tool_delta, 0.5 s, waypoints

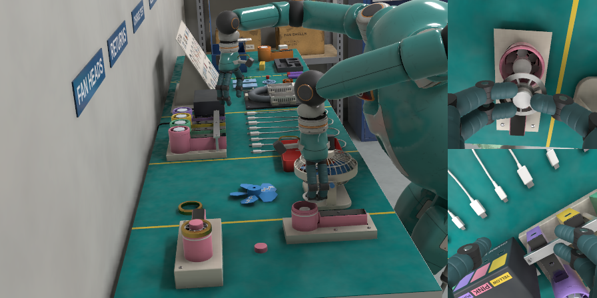R -7 546 1955, 1 100 0, -48 0 -88, 70, tips 0 -44 144, 12 43 145, -12 43 145. L 158 573 1243, 1 100 0, -2 0 100, 12, tips 0 17 129, 12 -13 131, -12 -13 131. Base. Camera 661, -2 34 94, 100 6 0

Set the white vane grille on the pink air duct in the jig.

R500500500500500500499t500500500i500500500m500500500 L515500504500501500488t500497499i500503498m500503498
